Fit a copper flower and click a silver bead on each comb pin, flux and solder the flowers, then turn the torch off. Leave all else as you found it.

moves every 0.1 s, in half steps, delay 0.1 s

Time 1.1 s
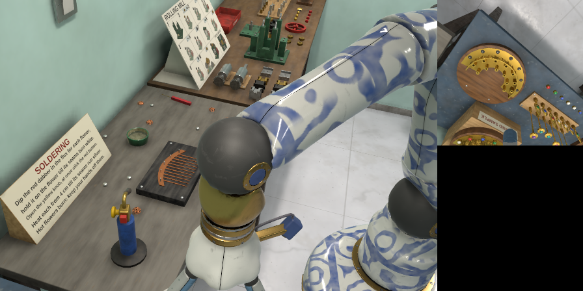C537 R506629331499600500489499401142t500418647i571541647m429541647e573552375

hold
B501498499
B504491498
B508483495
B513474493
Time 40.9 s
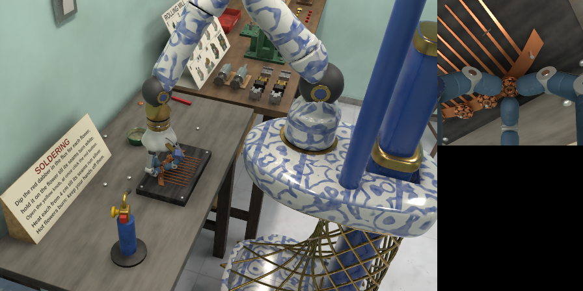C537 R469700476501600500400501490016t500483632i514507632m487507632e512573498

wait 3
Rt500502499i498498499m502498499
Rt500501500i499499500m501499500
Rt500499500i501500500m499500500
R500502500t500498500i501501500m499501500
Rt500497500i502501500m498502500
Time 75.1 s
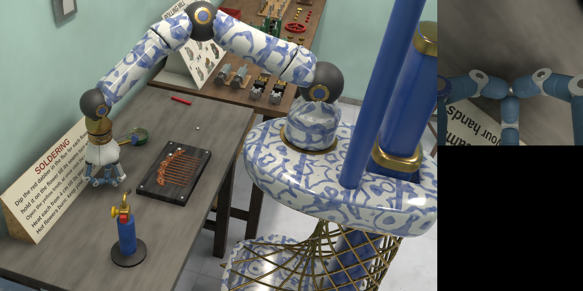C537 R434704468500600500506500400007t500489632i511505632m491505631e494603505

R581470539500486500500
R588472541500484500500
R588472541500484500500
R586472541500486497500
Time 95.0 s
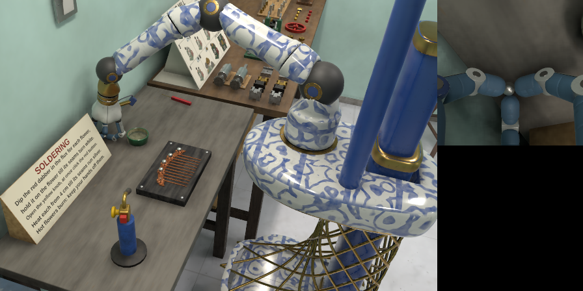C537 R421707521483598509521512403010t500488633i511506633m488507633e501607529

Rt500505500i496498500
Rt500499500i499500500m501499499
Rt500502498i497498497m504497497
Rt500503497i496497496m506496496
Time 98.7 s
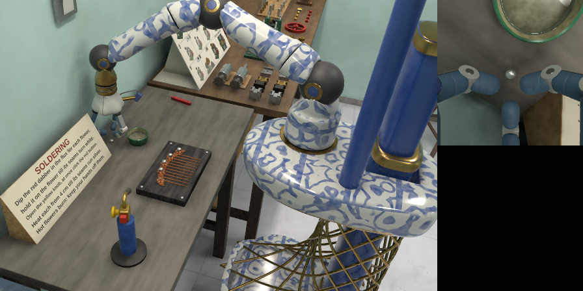C537 R427700517499600500487500401023t500481633i517509632m483510632e501604527

hold
R501502502
R500512500
R499524498
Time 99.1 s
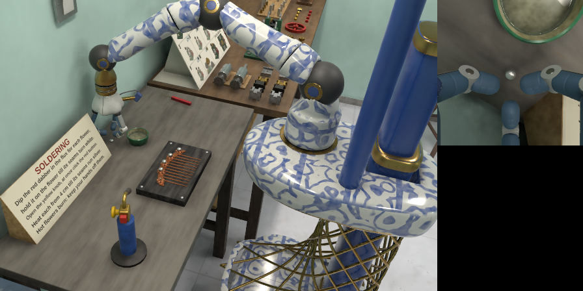C537 R427701517500600499487499401023t500481633i517509632m483510632e501606527

R499530498
R499528498
R500524497
R502518499
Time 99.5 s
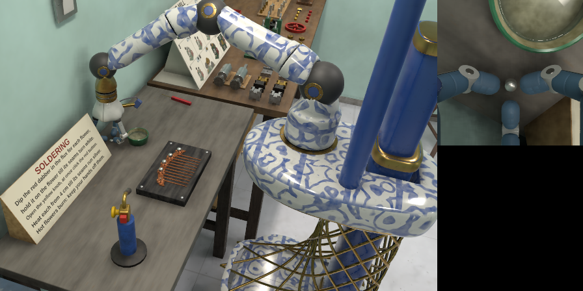C537 R427706516500600499487499401023t500481633i517509632m483510632e500608527

R500510500
hold
hold
Rt500503500i498499500m502499500
Rt500505500i496498500m504497500
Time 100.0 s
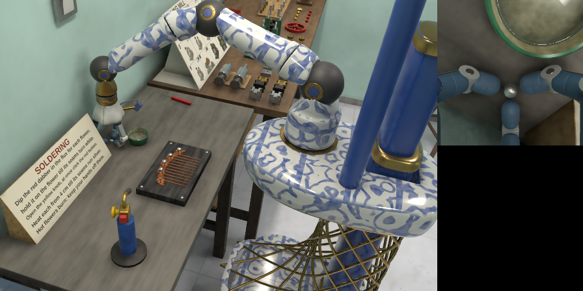C537 R427708516499600499487499401023t500481632i517509632m483510632e499610527

hold
Rt500504501i496498501m504497501
Rt500503501i496498501m504498501
Rt500504500i496498500m504498500
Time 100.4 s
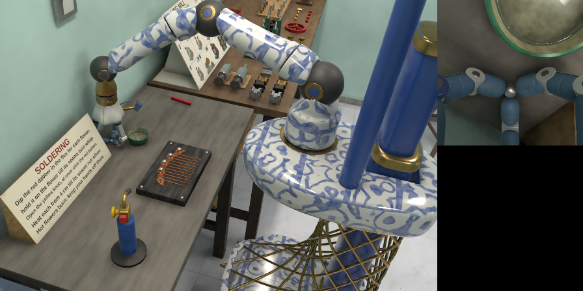C537 R427708516499600499487499401011t500487633i512507633m488507633e499610527

Rt500504500i495498500m505497500
Rt500501499i497498498m503498498
Rt500505496i492496494m508495494
Rt500508493i487493489m513493489
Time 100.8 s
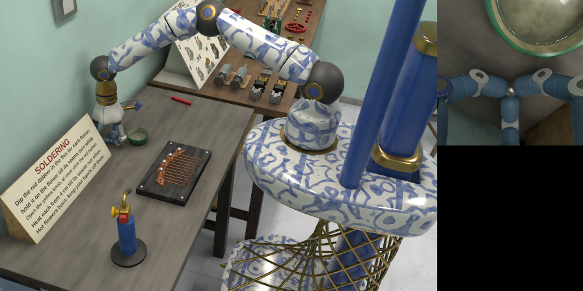C537 R427708516499600499487499401008t500489633i511506633m490506633e499609527

R501500502t500509493i487493489m513493489
R501488502
R503470500
R509448498e516468507
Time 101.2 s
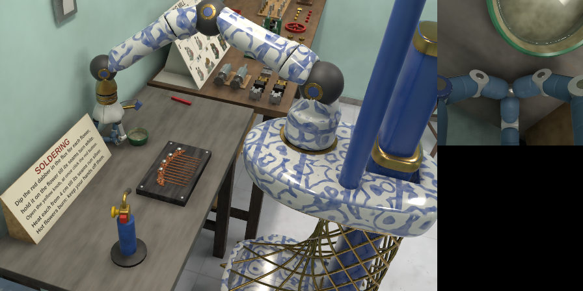C537 R427705517499600499487499401007t500489632i510506632m490505632e500608527

R523434497500502500500e527450511
R554446497500508500500e542432517
R586468494502514499500e553424521
R601486494500516497500e558426517
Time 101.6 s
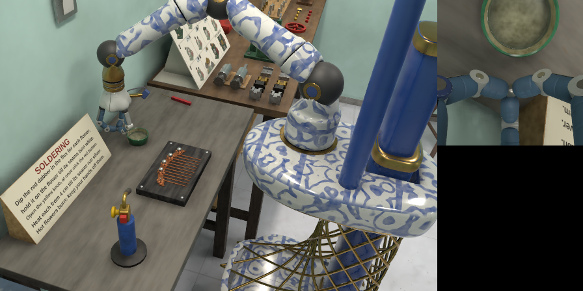C537 R438695516499600500481500402007t500489632i510506632m490505632e508594530

R605494492499516498500e557432510
R605498483499516498500
R602498473499518498500
R590496452500520497500
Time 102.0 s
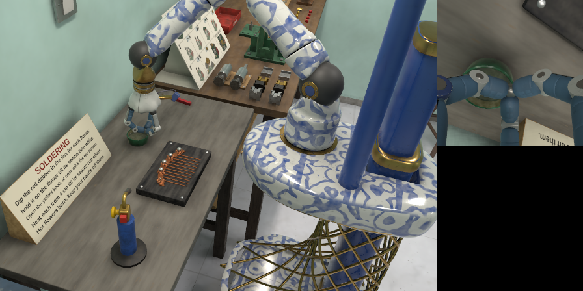C537 R459694512499600500470500405007t500489632i510506632m490505632e520580530

R575496433500520497500
R551498414500520497500
R526498403499518498500
R508498397499516498500
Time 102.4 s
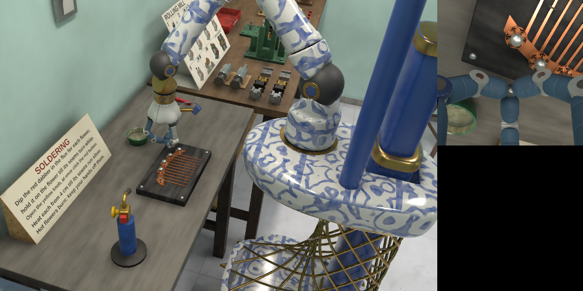C537 R470693497499600501457501409007t500489632i510506632m490505632e522573522

R497498396499516498500
R494498401499514498500e469508453
R493498410499514498500
R495500431500510500500
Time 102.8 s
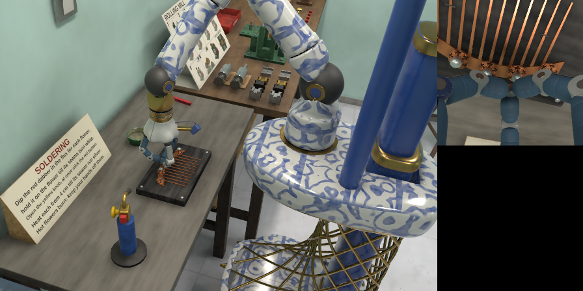C537 R470693474500600501446501416007t500489632i510506632m490505632e515573508

R497500453500506500500
R499498477
hold
hold
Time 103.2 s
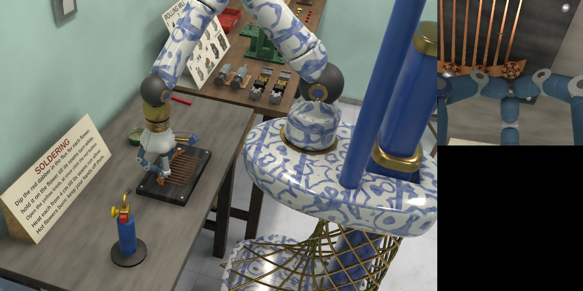C537 R469693467500600501444501417007t500489632i510506632m490505632e513573504

hold
R502512499
R502524499
R502528499
R503526500
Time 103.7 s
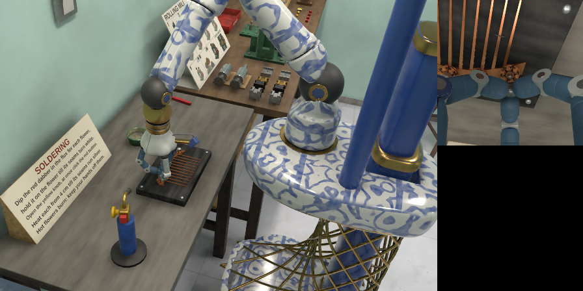C537 R469696467500600500444501417007t500489632i510506632m490505632e511575503

R502520499
R500514500
R500508500
hold
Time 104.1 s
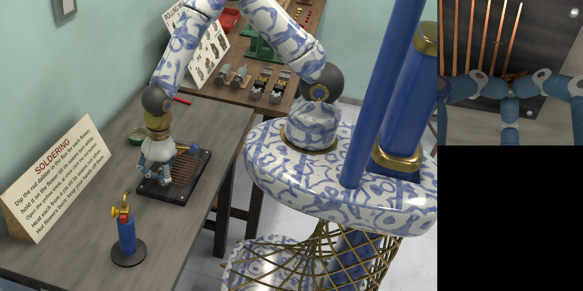C537 R470699467500600500444500417007t500489631i510506632m490505632e510577503

Rt500508495i487492490m513494490
hold
R500504500
R497490500
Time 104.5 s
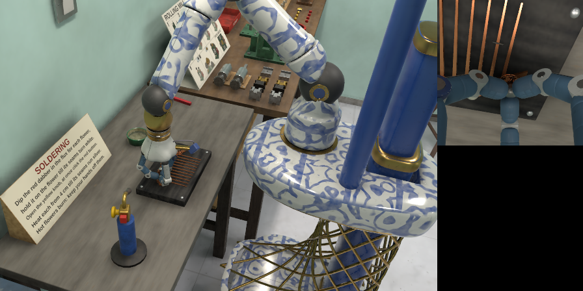C537 R470699467500600501444500417007t500489631i510505632m490505632e510577503

R496474501
R496464501
R497466500
R497480500
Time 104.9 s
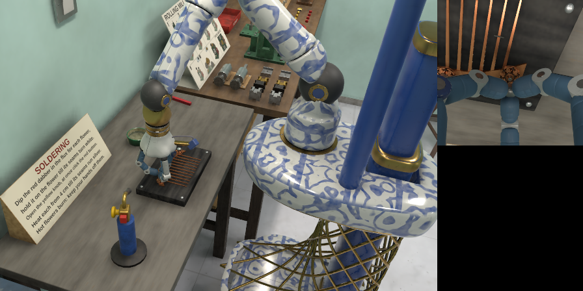C537 R469695467500600500444500417007t500489631i510505632m491505632e512574503

hold
hold
R500500500
R500502500
R503512500
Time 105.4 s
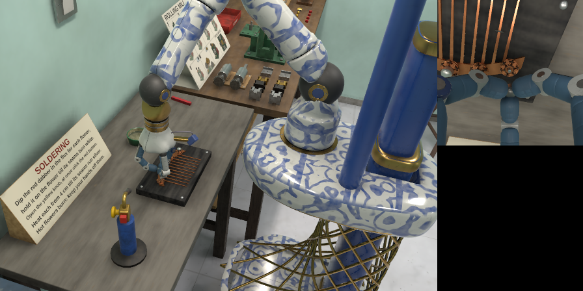C537 R469693467500600500444500417007t500489631i510505632m491505632e513573504

R504524499
R504528499
R504526502
R503522500
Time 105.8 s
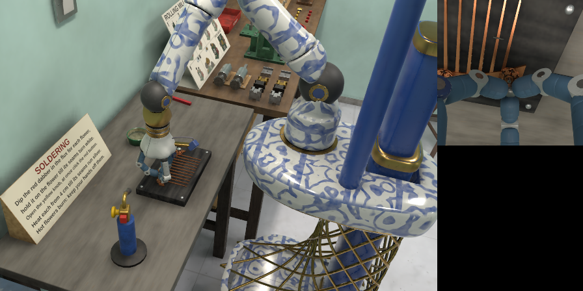C537 R469698467500600500444500417007t500489631i510505632m491505632e510576503

R503516500
R500508500
hold
hold
R500510500t500511493i483491486m516492487
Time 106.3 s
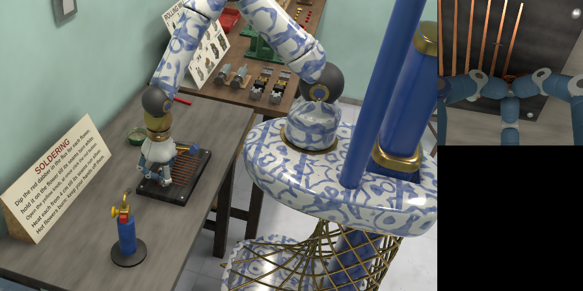C537 R470700467500600501444500417007t500489631i511505632m491505631e510577502

R500518500t500512492i482490484m517491486
R500522500
R500524500t500513492i482491486m517490486
hold
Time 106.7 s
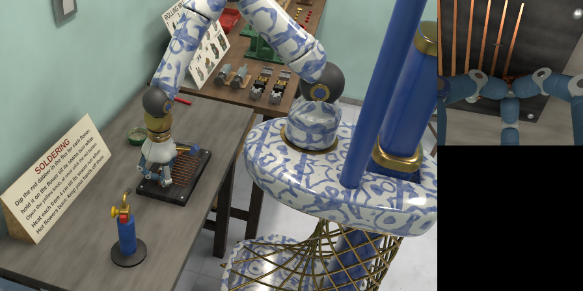C537 R470701467499600500444500417007t500488630i511505631m490505630e509577502

hold
R500514500
R500506500
R500500500
R500496500
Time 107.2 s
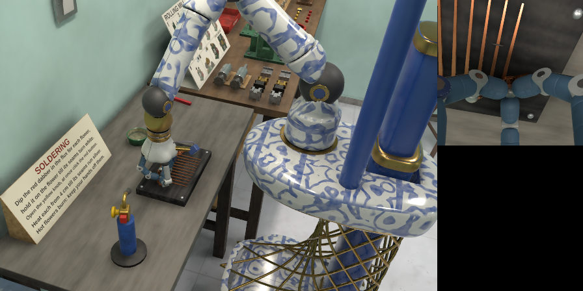C537 R470700467500600500444500417007t500489631i511505632m491505631e510577502

R499496498
Rt500513490i482491484m517490484
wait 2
R499498498500502500500t500507496i490495493m509495493
Rt500500501i499500500m501500500
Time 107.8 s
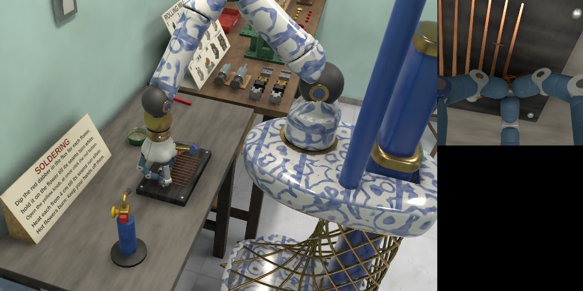C537 R470700467500600501444501417007t500489632i510505632m491505632e510577502

Rt500499500i501500500m499500500
R500496500t500498500i502501500m498501500
R500480500t500498499
R499462506t500497500i502502500m498502500e521482516
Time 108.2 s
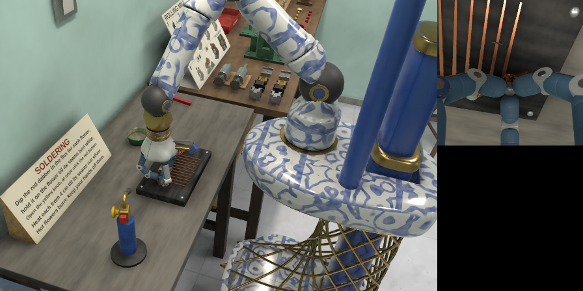C537 R469698467500600500444500417010t500487632i512505633m489506632e511576502

R504462536500498500500t500492500i507505500m493505500
R505474569t500487500i511507500m488507500
R507488590500498500500t500490500i509506500
R506500599500498500500
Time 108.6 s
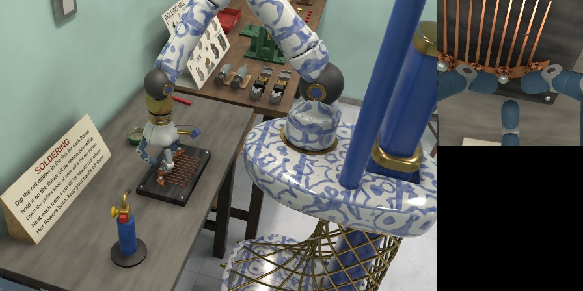C537 R470692479500600500444500417033t500475632i521511632m480512632e517571510

R506506601500496500500
R504508603i501501500
R507508603500498500500
R507508603500498500500
